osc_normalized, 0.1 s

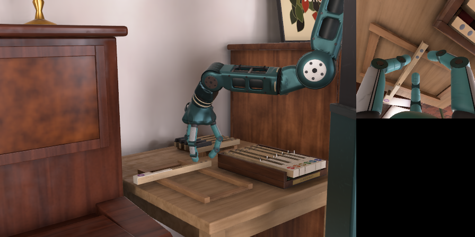R 310 332 58, 0 0 -100, -84 -54 0, 43, tips 0 -20 152, 30 17 152, -30 17 153. Base. Camera -845 481 371, 98 -7 -17, -8 -100 -2

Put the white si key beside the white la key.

[-0.001, 0.000, -0.031, 0.000, 0.000, 0.000, 0.42, 0.000, 0.000, 0.000, 0.000, 0.000, 0.000, 0.000, 0.000, 0.000, 0.000, 0.000, 0.000]
